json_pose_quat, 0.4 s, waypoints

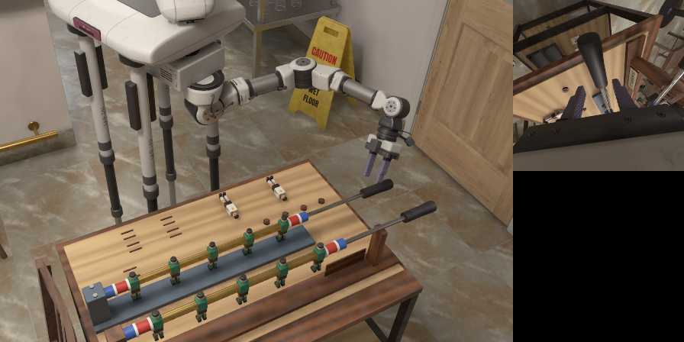R 783 204 163, 14 -52 -84, 88 -32 34, 50. Base. Camera 1338 -1047 1371, -47 57 -68, 75 66 4
{"arm": {"position": [0.783, 0.204, 0.163], "rotation": [0.267, 0.808, 0.519, -0.087], "gripper": 0.050}, "base": [0.000, 0.000, 0.000]}

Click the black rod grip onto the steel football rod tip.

{"arm": {"position": [0.762, 0.242, 0.225], "rotation": [0.267, 0.808, 0.518, -0.088]}}
